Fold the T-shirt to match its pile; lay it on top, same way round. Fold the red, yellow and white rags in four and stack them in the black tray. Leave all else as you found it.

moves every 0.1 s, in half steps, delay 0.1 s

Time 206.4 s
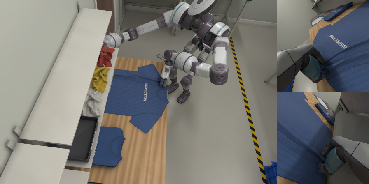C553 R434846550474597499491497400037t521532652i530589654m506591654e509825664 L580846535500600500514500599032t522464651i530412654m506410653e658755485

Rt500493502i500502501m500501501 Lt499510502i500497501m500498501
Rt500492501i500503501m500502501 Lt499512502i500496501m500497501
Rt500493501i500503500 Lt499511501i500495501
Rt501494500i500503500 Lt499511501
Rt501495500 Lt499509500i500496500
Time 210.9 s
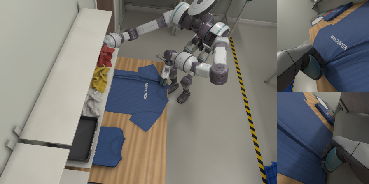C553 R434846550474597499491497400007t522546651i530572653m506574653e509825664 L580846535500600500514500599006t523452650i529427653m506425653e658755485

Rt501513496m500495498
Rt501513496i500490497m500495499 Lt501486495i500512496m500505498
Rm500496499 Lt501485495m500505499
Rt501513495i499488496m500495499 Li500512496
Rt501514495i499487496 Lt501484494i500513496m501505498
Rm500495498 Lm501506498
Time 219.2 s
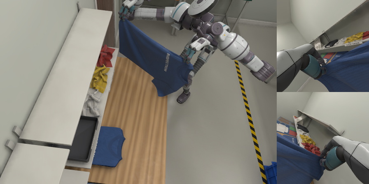C553 R495733596469589466439454436000t522551651i531570654m506567653e500786698 L602733494468589467561546564001t524451652i529429655m505431654e733746489

R532430487492502508500e488446471 L522430476490504508500m501507497
R530432484492502508500e492440482 L522432476492502508500e511502505
R527438481492502508500e494446480 L521438480492502508500e502512498
R522446484492502508500 L518448482492502506500e502510498
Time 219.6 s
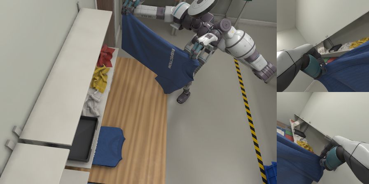C553 R501718593463585462441447440000t522551651i531570654m506567653e498774692 L607718489462584462560554560001t525451652i529428655m506431654e735747490

R517460487494502507500 L514462485495500505500t500480492e505498503
R512472492495502505500 L508472490497500505500
R507486495 L505484497
hold
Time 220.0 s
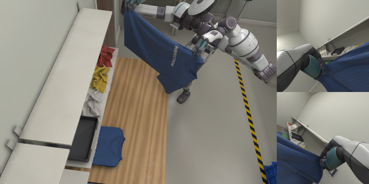C553 R504712591459582460442443442000t522551651i531570654m506567653e497770688 L609712486460582460558557558001t525451652i529428655m506431654e736746490

hold
hold
hold
L500500500
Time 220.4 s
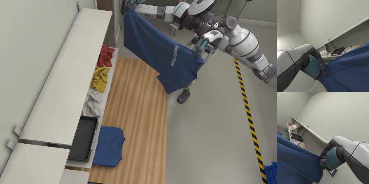C553 R504712591459582459442443442000t522551651i531570654m506567653e497770687 L609712486459582460558557558001t525451652i529428655m506431654e736747491

hold
L498502500
hold
hold
hold
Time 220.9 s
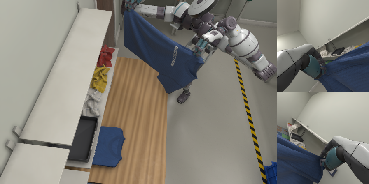C553 R504712591459582459442443442000t522551651i531570654m506567653e497770687 L608712486459582460558557558001t525451652i529428655m506431654e736747490

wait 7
B500501499
B500503498
B500505496
B499507495
B499509494
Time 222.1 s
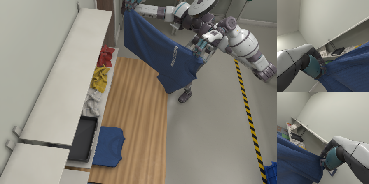C553 R504712591459582460441443443000t522551651i531570654m506567653e499770688 L608712485459582460559557557001t525451652i529428655m506431654e736747489

B499511492
B499513490
B499515489
B499517488
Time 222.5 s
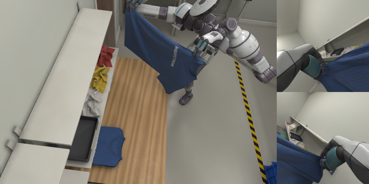C553 R507712592458582461440443444000t522551651i531570654m506567653e503770689 L607712484458582461560557556001t525451652i529428655m506431654e736747485

B499519486
B499520485
B499522484
B499524483
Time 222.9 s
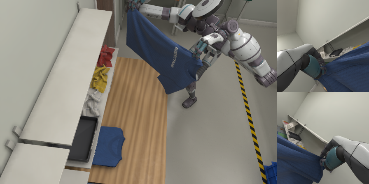C553 R511712594456582463437443447000t522551651i531570654m506567653e512770691 L606712481456582463563557553001t525451652i529428655m506431654e734747475

B499526481
B499527480
B498528479
B498530478
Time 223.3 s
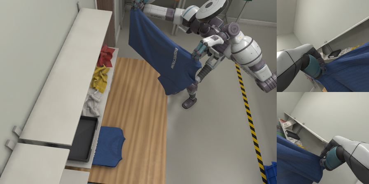C553 R516712595454582466434443451000t522551651i531570654m506567653e523770692 L605712477454582466566557549001t525451652i529428655m506431654e732747463

B498531477
B499533476
B499534475
B498535474
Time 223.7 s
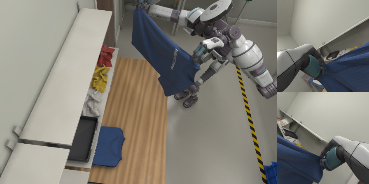C553 R523712597452582469431442456000t522551651i531570654m506567653e537770693 L602712473452582469569557544001t525451652i529429655m506431654e728747449

B498536473
B498537473
B498538472
B498538472
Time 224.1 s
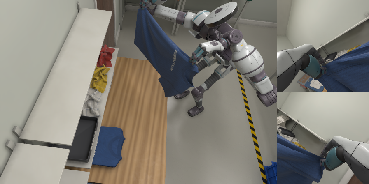C553 R529712598450582472428442461000t522551651i531570654m506567653e548770693 L600712469450582473572557539001t525451652i529429655m506431654e725747438

B499539471
B499540471
B498540470
B498541470
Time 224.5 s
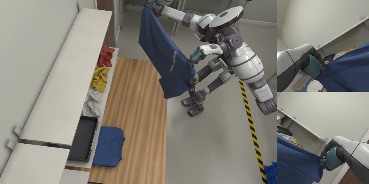C553 R538712599447582478425443468000t522551651i531570654m506567653e569770691 L596712463447582478576557532001t525451652i529429655m506431654e716747419

B498541470
B498541470
B498541470
B498541470
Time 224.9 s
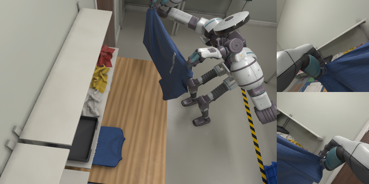C553 R546712599445582482422442474000t522551651i531570654m506567653e581770689 L592712459446582482578557526001t525451652i529429655m506431654e710747407

B498541470
B498540470
B499540471
B499540471
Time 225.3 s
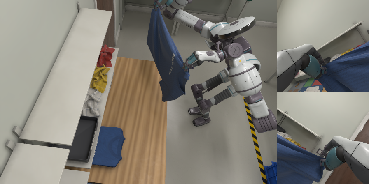C553 R554712599444582487420442482000t522551651i531570654m506567653e598770685 L588712455444582487580557519001t525451652i529429655m506431654e700747392

B498539471
B498538472
B498537472
B498537473
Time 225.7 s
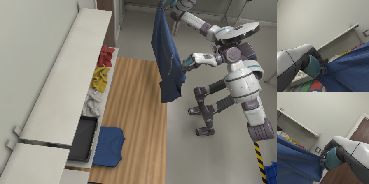C553 R562712597443582492419442489000t522551651i531570654m506567653e613770679 L583712451443582492581557512001t525451652i529429655m506431654e690747379

B498536474
Li500517493 B499535475
B499534475
B498532476
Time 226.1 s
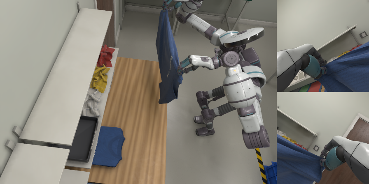C553 R569712595443582496418442495000t521551651i531569654m506567653e627770673 L579712447443582497582557505001t525451652i529429655m506432654e679747368

R500500502 B498531477
L502498502 B499530478
B499528479
B498527480
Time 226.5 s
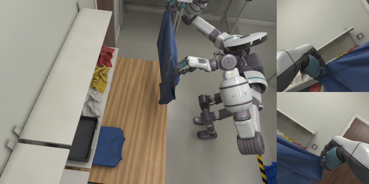C553 R576712593442582501418442501000t521551651i531569654m506567653e641770665 L574712445443582501582557499001t526451652i529429655m506432654e666746357

B498525481
B499524483
B499522484
B499520485
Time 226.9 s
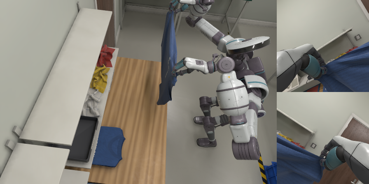C553 R580712591443582503418442505000t521551651i531569654m506567653e647770661 L571712444443582504582557495001t526451652i529429655m506432654e660746352

B499518486
B499516488
B499514490
B499513491
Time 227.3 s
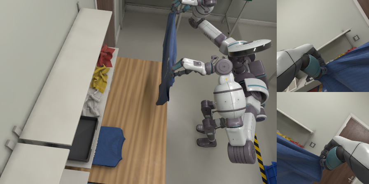C553 R584712590443582506419443509000t521551651i531569654m506567653e655770656 L568712443443582506582557492001t526451652i529429655m506432654e652747346

B499511492
B499509494
B500506495
B500504496
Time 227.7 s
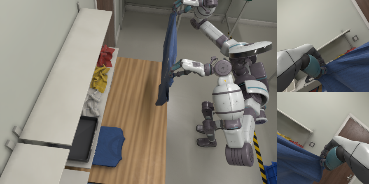C553 R585712589443582507419443510000t521551651i531569654m506567653e658770654 L567712442443582507581557490001t526451652i529429655m506432654e649747344

B500502498
hold
hold
hold
